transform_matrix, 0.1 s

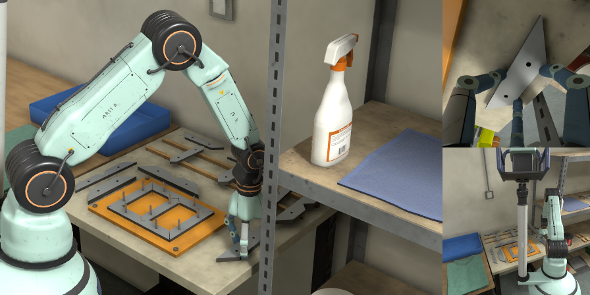R 444 -12 18, -1 2 -100, 43 -90 -2, 61, tips 0 -25 148, 38 25 147, -37 25 147. Base. Camera -281 -1295 1059, 40 79 -47, 89 -45 1
matrix: 0.902 0.432 -0.013 0.444 0.432 -0.902 0.016 -0.012 -0.005 -0.021 -1.000 0.018; gripper: 0.061; thumb: 0.000 -0.025 0.148; index: 0.038 0.025 0.147; middle: -0.037 0.025 0.147
base: 0.000 0.000 0.000

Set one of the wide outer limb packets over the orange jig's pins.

matrix: 0.902 0.432 -0.013 0.444 0.432 -0.902 0.017 -0.012 -0.004 -0.021 -1.000 0.028; gripper: 0.046; thumb: 0.000 -0.001 0.136; index: 0.035 0.007 0.145; middle: -0.035 0.007 0.144
